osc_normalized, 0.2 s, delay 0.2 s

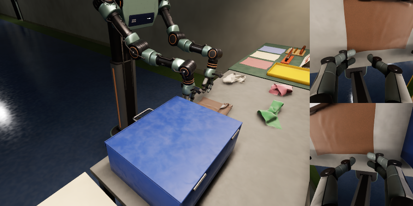R 602 -101 891, 2 23 -97, 0 -97 -23, 27, tips 0 -23 145, 12 21 146, -12 21 146. L 598 100 892, 2 -24 -97, 0 -97 24, 27, tips 0 23 145, 12 -22 147, -12 -22 147. Base. Camera 1047 -910 1458, -56 63 -54, 75 66 0

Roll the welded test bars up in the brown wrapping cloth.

[0.014, 0.011, -0.102, -0.088, -0.007, 0.000, 0.56, 0.000, 0.000, 0.000, 0.000, 0.000, 0.000, 0.000, 0.000, 0.000, 0.009, -0.008, -0.103, 0.086, 0.022, 0.000, 0.56, 0.000, 0.000, 0.000, 0.000, 0.000, 0.000, 0.000, 0.000, 0.000, 0.000, 0.000, 0.000]
